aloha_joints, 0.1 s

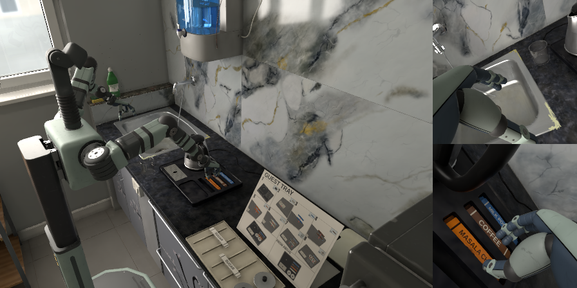R joints 104 -4 15 73 17 7 0, 633 -110 889, 0 -1 -100, 100 -1 0, 33, tips 12 17 105, 20 62 105, 6 62 106, -8 34 55. L joints 142 21 -59 107 -65 -8 -16, 435 428 1094, 4 -36 -93, -99 -10 -1, 80, tips 12 7 104, 20 -86 105, 5 -86 105, -9 -34 55. Torso joints 822. Base. Camera -200 -1294 1928, 51 70 -50, 80 -60 -3
[2.474, 0.361, -1.028, 1.874, -1.126, -0.133, -0.287, 0.99, 0.012, 0.007, 0.104, 0.020, -0.086, 0.105, 0.005, -0.086, 0.105, -0.009, -0.034, 0.055, 1.815, -0.078, 0.270, 1.269, 0.293, 0.115, 0.002, 0.41, 0.012, 0.017, 0.105, 0.020, 0.062, 0.105, 0.006, 0.062, 0.106, -0.008, 0.034, 0.055, 0.822, 0.000, 0.000, 0.000]

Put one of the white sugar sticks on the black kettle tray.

[2.475, 0.358, -1.027, 1.876, -1.126, -0.132, -0.287, 0.99, 0.013, 0.008, 0.105, 0.020, -0.085, 0.105, 0.005, -0.086, 0.105, -0.009, -0.033, 0.055, 1.930, -0.002, 0.256, 1.431, 0.262, 0.135, -0.015, 0.41, 0.012, 0.017, 0.105, 0.020, 0.062, 0.105, 0.006, 0.062, 0.106, -0.009, 0.034, 0.056, 0.822, 0.000, 0.000, 0.000]
